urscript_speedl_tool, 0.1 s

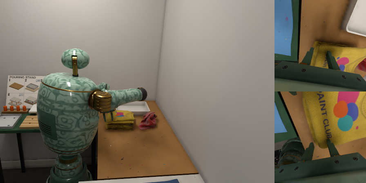R -167 789 1504, 16 99 3, 97 -16 16, 43. L -191 788 1646, 16 99 0, 98 -16 15, 43. Base. Camera 878, 2 34 94, 100 -7 0

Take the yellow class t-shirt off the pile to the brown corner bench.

speedl(in_tool([0.005, -0.001, 0.028, 0.00, 0.00, 0.00]), a=5) # right
rq_move(156) # right
speedl(in_tool([0.010, -0.006, 0.029, 0.00, 0.00, 0.00]), a=5) # left
rq_move(156) # left
set_base([0.000, 0.000, 0.00])
